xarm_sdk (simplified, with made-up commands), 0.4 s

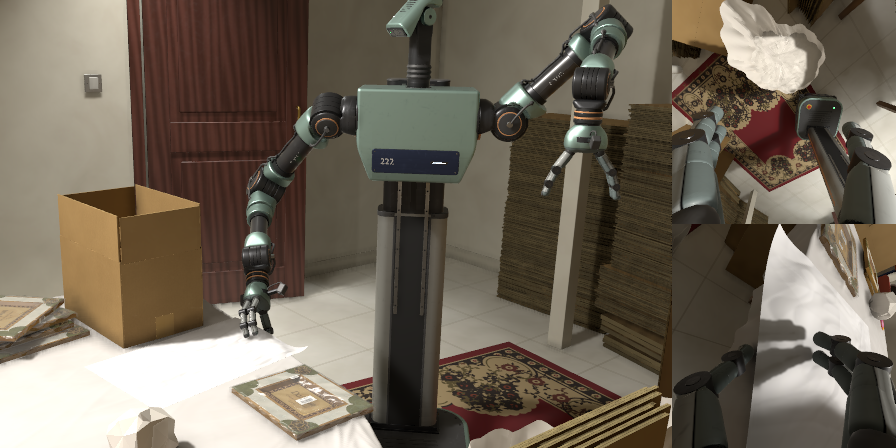R 434 -368 -8, 76 18 -62, 64 -32 70, 65, tips 0 -43 145, 12 40 147, -12 40 147. L 416 357 387, 1 1 -100, -1 -100 -1, 126, tips 0 75 145, 12 -74 147, -12 -74 147. Camera 2016 -19 679, -97 -10 -24, -11 99 3
right.set_servo_cartesian([433.6, -368.0, -7.8, 131.6, -21.1, 85.7])
right.set_gripper_position(441)
right.move_thumb(0.0, -42.7, 145.4)
right.move_index(11.5, 39.8, 146.7)
right.move_middle(-11.5, 40.0, 146.6)
left.set_servo_cartesian([415.7, 356.6, 386.7, -179.6, -0.6, -0.3])
left.set_gripper_position(850)
left.move_thumb(0.0, 75.1, 145.4)
left.move_index(11.5, -74.1, 146.5)
left.move_middle(-11.5, -74.1, 146.5)

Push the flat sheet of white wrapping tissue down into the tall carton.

right.set_servo_cartesian([429.9, -366.4, -4.0, 131.3, -20.9, 85.9])
right.set_gripper_position(347)
right.move_thumb(0.0, -34.8, 145.3)
right.move_index(11.5, 32.9, 146.7)
right.move_middle(-11.5, 32.6, 146.7)
left.set_servo_cartesian([415.9, 356.6, 386.5, -179.5, -0.6, -0.3])
